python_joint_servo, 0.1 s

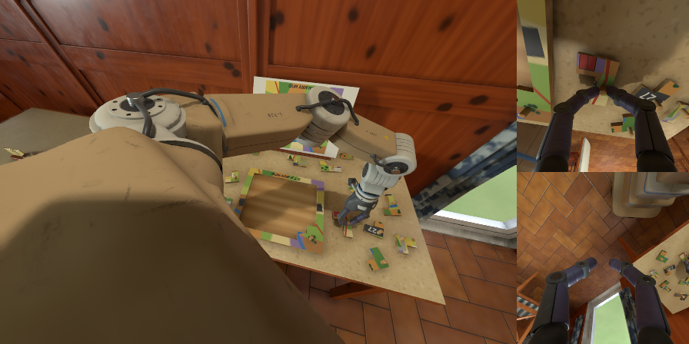R joints 143 50 -121 121 -84 33 64, 320 -343 318, 0 0 -100, 0 100 0, 18, tips 0 -17 146, 0 17 147. L joints 82 3 -111 51 -64 13 -64, 450 116 28, -6 -13 -99, 90 -44 0, 8, tips 0 13 146, 0 -12 146. Torso joints 529. Base. Head 59 51. Camera 59 64 612, 32 54 -78, 86 -51 0
right.servo_j([2.494, 0.866, -2.111, 2.104, -1.462, 0.569, 1.113])
right.gripper.move(0.018)
right.move_thumb(0.000, -0.017, 0.146)
right.move_index(0.000, 0.017, 0.147)
left.servo_j([1.423, 0.047, -1.929, 0.893, -1.117, 0.222, -1.117])
left.gripper.move(0.008)
left.move_thumb(0.000, 0.013, 0.146)
left.move_index(0.000, -0.012, 0.146)
torso.move(0.529)
base.move(0.000, 0.000, 0.000)
head.move(1.037, 0.895)

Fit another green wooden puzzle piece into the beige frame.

right.move_thumb(0.000, -0.018, 0.146)
left.servo_j([1.437, 0.056, -1.918, 0.917, -1.130, 0.218, -1.108])
left.gripper.move(0.000)
left.move_thumb(0.000, 0.002, 0.141)
left.move_index(0.000, 0.002, 0.140)
